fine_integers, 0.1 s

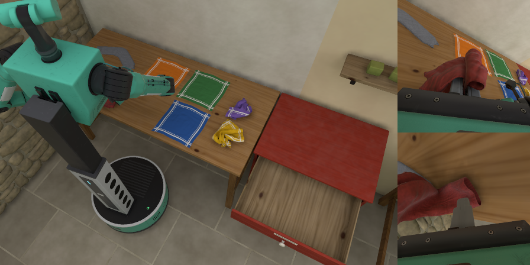R 375 143 861, 15 55 -82, -23 -79 -57, 0. L 441 235 988, 83 -48 -29, -33 -84 43, 5. Base. Camera -537 -849 2385, 48 20 -85, 34 -94 -4
37525,14265,86131,-25094,3551,-1047,0,44052,23522,98824,21535,-605,14041,478,0,0,0

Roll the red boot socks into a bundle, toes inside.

37561,17537,85031,-25117,3558,-1056,39,44072,23666,98781,21545,-604,14054,0,2,2,-6
